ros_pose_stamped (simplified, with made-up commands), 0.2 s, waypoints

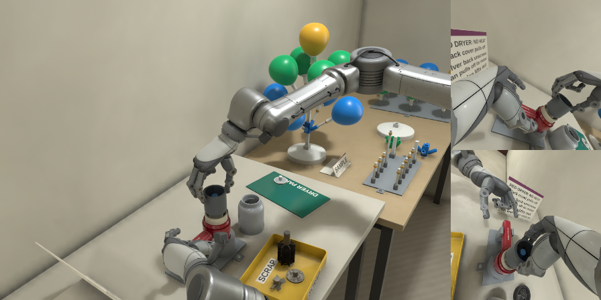R 690 61 181, 2 -1 -100, 50 86 0, 50, tips 13 17 134, 26 84 136, 7 84 135, -11 46 60. L 646 187 152, 32 -88 -34, -94 -34 0, 55, tips 11 -2 134, 16 -100 135, 6 -47 80, -11 -44 71. Base. Camera 158 702 735, 54 -70 -46, -80 -59 -4
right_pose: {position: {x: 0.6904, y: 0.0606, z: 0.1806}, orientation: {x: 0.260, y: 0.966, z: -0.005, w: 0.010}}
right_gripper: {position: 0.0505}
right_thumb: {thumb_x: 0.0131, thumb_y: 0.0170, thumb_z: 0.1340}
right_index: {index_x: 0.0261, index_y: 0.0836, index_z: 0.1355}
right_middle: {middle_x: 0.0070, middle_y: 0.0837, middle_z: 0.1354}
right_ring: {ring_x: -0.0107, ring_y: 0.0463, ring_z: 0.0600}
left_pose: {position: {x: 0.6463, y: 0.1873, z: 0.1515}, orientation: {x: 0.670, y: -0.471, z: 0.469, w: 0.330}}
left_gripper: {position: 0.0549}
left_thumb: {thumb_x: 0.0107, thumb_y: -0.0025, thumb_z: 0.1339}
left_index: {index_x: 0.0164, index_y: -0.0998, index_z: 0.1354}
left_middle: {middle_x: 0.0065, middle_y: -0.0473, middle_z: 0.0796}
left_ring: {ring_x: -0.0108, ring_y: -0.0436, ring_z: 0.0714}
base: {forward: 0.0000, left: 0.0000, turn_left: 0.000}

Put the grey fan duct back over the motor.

right_pose: {position: {x: 0.6901, y: 0.0602, z: 0.1749}, orientation: {x: 0.260, y: 0.965, z: -0.005, w: 0.009}}
right_gripper: {position: 0.0356}
right_thumb: {thumb_x: 0.0140, thumb_y: 0.0388, thumb_z: 0.1300}
right_index: {index_x: 0.0249, index_y: 0.0735, index_z: 0.1342}
right_middle: {middle_x: 0.0065, middle_y: 0.0729, middle_z: 0.1331}
right_ring: {ring_x: -0.0107, ring_y: 0.0455, ring_z: 0.0606}
left_pose: {position: {x: 0.6462, y: 0.1872, z: 0.1517}, orientation: {x: 0.670, y: -0.471, z: 0.469, w: 0.330}}
left_gripper: {position: 0.0551}
left_thumb: {thumb_x: 0.0107, thumb_y: -0.0021, thumb_z: 0.1339}
left_index: {index_x: 0.0163, index_y: -0.1001, index_z: 0.1355}
left_middle: {middle_x: 0.0063, middle_y: -0.0475, middle_z: 0.0789}
left_ring: {ring_x: -0.0107, ring_y: -0.0437, ring_z: 0.0706}
base: {forward: 0.0000, left: 0.0001, turn_left: 0.000}
